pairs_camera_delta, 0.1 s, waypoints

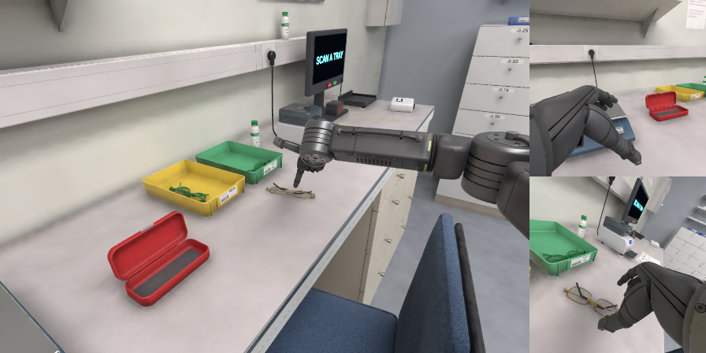R 94 -5 794, -22 71 67, 38 -57 73, 43, tips 13 1 105, 13 77 105, 5 37 63, -8 34 55, -18 33 50. L -195 213 261, 13 25 96, 81 53 -25, 81, tips 13 10 103, 18 -89 104, 3 -89 105, -11 -90 102, -24 -88 86. Camera 434, -2 -89 -45

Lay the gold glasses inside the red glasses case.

R: position x=-9 y=+8 z=+20 rotation rx=-5.7 ry=+1.8 rz=-3.3 grip=-10 thumb thumb_x=+0 thumb_y=+8 thumb_z=+0 index index_x=+0 index_y=-4 index_z=+0 middle middle_x=+0 middle_y=+0 middle_z=+0 ring ring_x=+0 ring_y=+0 ring_z=+0 little little_x=+0 little_y=+0 little_z=+0 | L: position x=+0 y=+0 z=-1 rotation rx=+0.1 ry=+0.1 rz=+0.0
